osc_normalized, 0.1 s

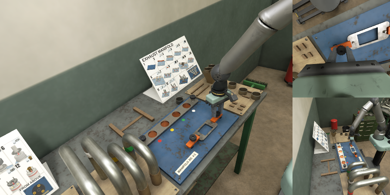R 465 33 45, 0 1 -100, 26 96 1, 29. Base. Camera 133 662 675, 67 -47 -58, -66 -74 -16

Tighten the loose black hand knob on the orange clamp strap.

[0.000, 0.003, -0.001, -0.012, 0.004, -0.319, 1.00, 0.000, 0.000, 0.000]
